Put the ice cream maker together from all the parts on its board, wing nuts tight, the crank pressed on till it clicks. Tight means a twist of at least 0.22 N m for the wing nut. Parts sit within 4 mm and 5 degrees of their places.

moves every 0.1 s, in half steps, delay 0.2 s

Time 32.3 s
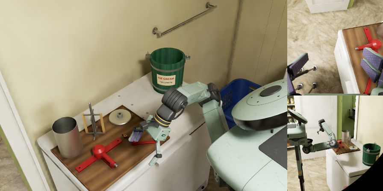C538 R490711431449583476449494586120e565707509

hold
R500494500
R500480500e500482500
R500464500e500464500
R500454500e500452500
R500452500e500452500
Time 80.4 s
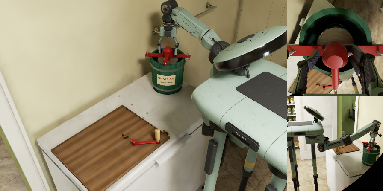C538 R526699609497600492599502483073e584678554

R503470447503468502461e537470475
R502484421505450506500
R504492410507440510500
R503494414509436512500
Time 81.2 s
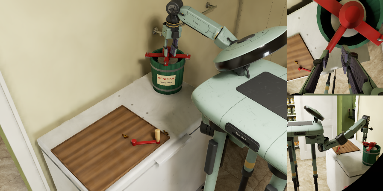C538 R527693582489599500586510549031e604675545

R498500433521436516500
R499500436522438514500
R496500439525438514500
R498502440526440512500e534538496
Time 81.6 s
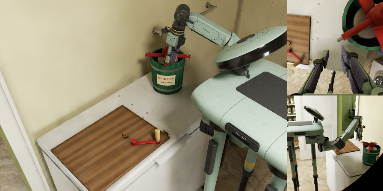C538 R527693566475597508550506586031e614683544

R496502439528440509500e534522486
R495502441528440506500e526524492
R493504440529438502500e513526503
R492506441530438500500e516512492
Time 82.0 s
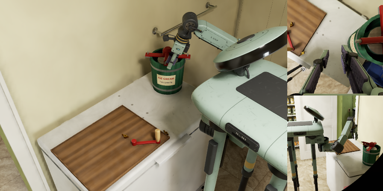C538 R526693555466593514514490598031e621689542

R491506443528440496500e509504494
R489506441528440493500
R483512444526440489500
R477516447525440487500e469502524
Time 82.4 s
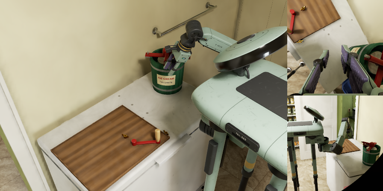C538 R524695541460590518465467588031e622691542

R470522454523440483500e471478511
R462526464520440480500e462474514
R455532473517438478500e441482528
R452534483514440475500
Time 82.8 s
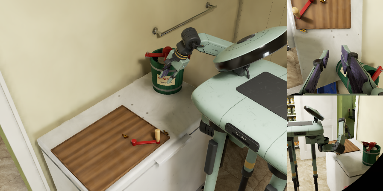C538 R518699533463591517432461562031e615688546

R451534488512440474500
R450534487511438476500
R451536485508438476500
R451536485505438476500
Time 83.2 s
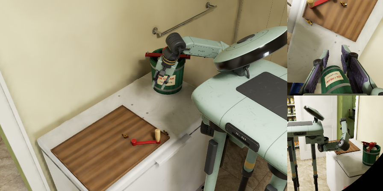C538 R508706530474596512407472522031e599687554

R452536481503438477500
R450536477501438478500e422496513
R448540470500436480500e426484504
R447540467501436483500e421496505
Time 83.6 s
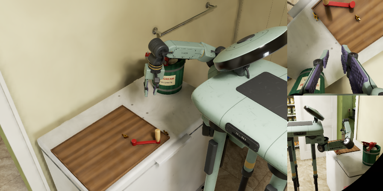C538 R498714526487599505403489477031e581688559

R445542460498434486500e410516509
R442546458499434489500
R438552453499434492500
R436560446499438494500e417508490
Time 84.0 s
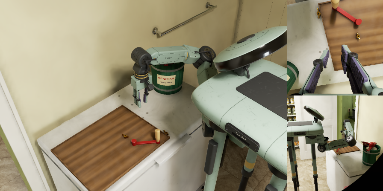C538 R486723518498600501424499435031e562690560

R432570440498456499500e425498483
R434578442499478502500
R447576451
R464568465500500503500
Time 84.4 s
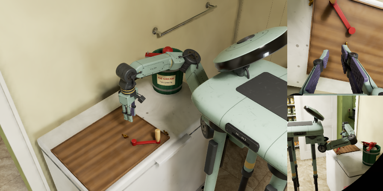C538 R472737506501600500449500414031e544692557

R482550481
R493532492
R498514499
R500504500
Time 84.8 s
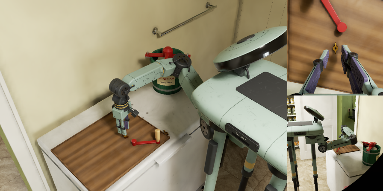C538 R467748501500600500449501414031e538696556

hold
hold
R500520500500498500500
R500538500
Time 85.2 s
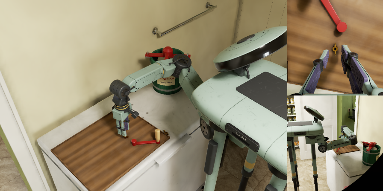C538 R467749501500600500449500414031e538697556

R500542500
R500532500
R500520500
R500510500498500499469
